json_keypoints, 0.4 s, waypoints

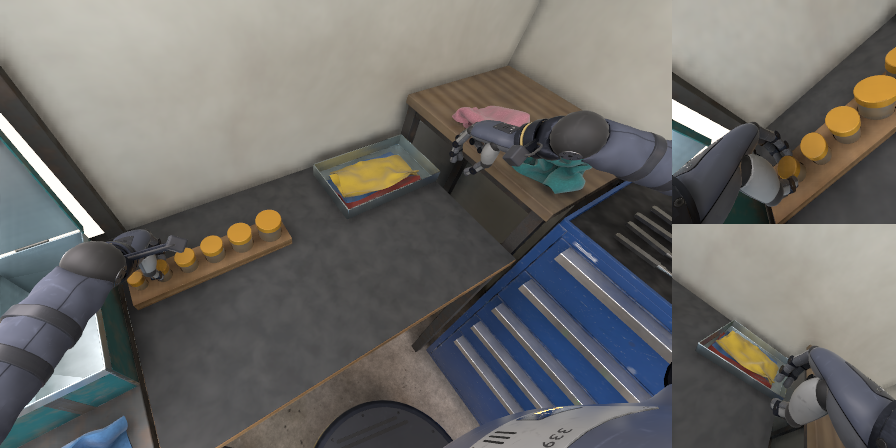R 559 -252 214, 21 4 -98, 96 19 21, 23, tips 15 28 125, 24 66 126, 6 65 125, -10 40 66, -21 39 60. L 581 409 64, 2 -4 -100, -100 -6 -2, 25, tips 16 -25 124, 25 -66 125, 6 -65 124, -10 -43 56, -22 -42 51. Base. Camera 170 213 665, 55 -26 -80, -33 -94 8
{"right": {"points": [534.7, -257.1, 331.0, 539.0, -256.1, 209.2, 579.8, -248.0, 218.1], "thumb": [15.0, 27.9, 124.5], "index": [24.0, 65.8, 125.8], "middle": [6.2, 65.0, 125.1], "ring": [-10.2, 40.3, 66.0], "little": [-21.1, 38.6, 59.8]}, "left": {"points": [578.1, 413.8, 184.0, 558.2, 407.4, 63.7, 603.5, 410.2, 64.6], "thumb": [15.8, -25.3, 124.2], "index": [24.5, -66.1, 125.1], "middle": [5.8, -65.4, 124.2], "ring": [-10.2, -42.6, 55.9], "little": [-21.9, -42.0, 51.0]}, "base": [0.0, 0.0, 0.000]}

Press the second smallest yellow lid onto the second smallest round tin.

{"right": {"points": [534.6, -257.2, 330.9, 538.9, -256.3, 209.1, 579.8, -248.1, 218.1], "thumb": [14.6, 27.4, 124.2], "middle": [6.3, 64.9, 125.1], "ring": [-10.3, 40.4, 65.9], "little": [-20.8, 38.6, 59.8]}, "left": {"points": [578.4, 413.8, 181.0, 565.8, 407.8, 60.8, 596.6, 409.7, 61.5], "thumb": [20.1, -59.4, 111.1], "index": [21.3, -47.0, 118.1], "middle": [5.3, -52.6, 119.2], "ring": [-10.4, -42.8, 55.6], "little": [-21.3, -41.1, 51.7]}}
